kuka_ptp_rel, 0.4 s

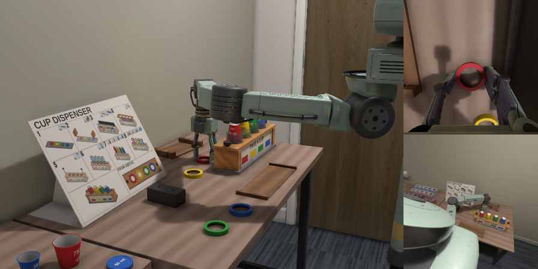R joints -29 95 94 89 84 86 36, 768 -150 19, 0 -1 -100, -100 9 0, 60. Torso joints 617. Base. Camera 125 1189 507, 42 -87 -26, -90 -44 -1

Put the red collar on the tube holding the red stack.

PTP_REL {A1 -0.03, A2 0.30, A3 -0.28, A4 0.00, A5 -0.29, A6 0.27, A7 0.03}
GRIP(50.6)
